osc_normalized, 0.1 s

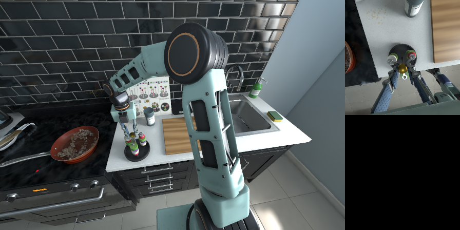R 444 278 166, 0 0 -100, 9 -100 0, 28. Base. Camera 2 122 671, 74 -11 -67, -14 -99 0

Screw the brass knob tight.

[0.000, 0.000, 0.000, -0.005, -0.007, -0.350, 0.77, 0.000, 0.000, 0.000]
